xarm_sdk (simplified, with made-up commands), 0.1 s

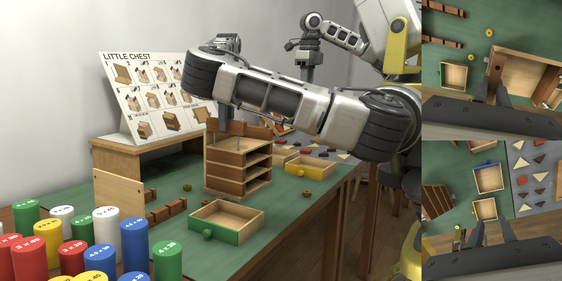R 391 -322 281, 1 -1 -100, 0 -100 1, 34. L 451 63 200, 0 0 -100, 1 -100 0, 17. Base. Camera -78 825 383, 59 -77 -23, -79 -61 0
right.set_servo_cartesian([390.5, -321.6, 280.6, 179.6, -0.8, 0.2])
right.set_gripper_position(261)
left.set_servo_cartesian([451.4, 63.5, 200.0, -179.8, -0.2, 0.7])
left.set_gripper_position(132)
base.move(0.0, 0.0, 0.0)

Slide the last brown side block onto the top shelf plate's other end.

right.set_servo_cartesian([390.4, -321.6, 280.6, 179.6, -0.9, 0.2])
left.set_servo_cartesian([451.3, 63.5, 174.0, -179.8, -0.2, 0.6])
left.set_gripper_position(3)
base.move(0.2, 0.0, 0.0)
